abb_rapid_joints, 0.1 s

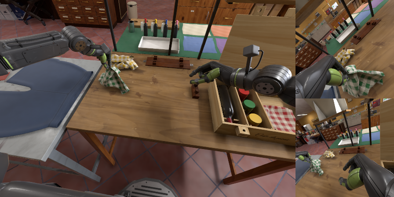R joints 83 63 -86 115 76 -28 79, 504 -110 195, 0 81 -58, 100 -2 -2, 12, tips 15 28 124, 15 67 125, 7 44 74, -10 40 66, -21 39 59. L joints 100 53 -105 87 78 -47 29, 610 286 129, 5 -1 -100, -98 20 -5, 0, tips 15 -38 126, 17 -52 126, 6 -45 63, -10 -43 56, -22 -42 51. Torso joints 365. Base. Head 8 50. Camera 99 11 529, 63 9 -77, 14 -99 0
T_ROB_R: MoveAbsJ [83.0,63.2,-86.3,115.1,76.3,-27.5,78.5], vmax, fine, tool0;
T_ROB_R: g_MoveTo 12.5;
T_ROB_R: Set_thumb [14.6,27.6,124.3];
T_ROB_R: Set_index [14.7,66.7,125.3];
T_ROB_R: Set_middle [6.6,43.6,74.3];
T_ROB_R: Set_ring [-9.9,40.1,65.8];
T_ROB_R: Set_little [-21.1,39.2,59.3];
T_ROB_L: MoveAbsJ [100.0,53.4,-105.3,86.9,78.1,-46.5,29.1], vmax, fine, tool0;
T_ROB_L: g_MoveTo 0.0;
T_ROB_L: Set_thumb [14.8,-38.3,125.6];
T_ROB_L: Set_index [17.1,-51.9,125.8];
T_ROB_L: Set_middle [6.1,-44.5,63.1];
T_ROB_L: Set_ring [-10.0,-42.7,56.1];
T_ROB_L: Set_little [-21.7,-41.9,50.9];
Set_torso [365.3];
Set_base [0.0,0.0,0.0];
Set_head [8.1,50.0];

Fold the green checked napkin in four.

T_ROB_R: Set_thumb [14.6,28.1,124.5];
T_ROB_R: Set_index [14.3,66.8,125.3];
T_ROB_R: Set_middle [6.6,43.4,73.8];
T_ROB_R: Set_little [-21.6,39.3,59.0];
T_ROB_L: MoveAbsJ [100.4,53.5,-104.6,87.0,79.7,-47.3,28.6], vmax, fine, tool0;
T_ROB_L: Set_thumb [17.3,-61.3,116.6];
T_ROB_L: Set_index [20.5,-31.2,116.9];
T_ROB_L: Set_middle [6.1,-44.6,63.0];
T_ROB_L: Set_ring [-10.1,-43.0,55.9];
T_ROB_L: Set_little [-21.4,-41.9,50.8];
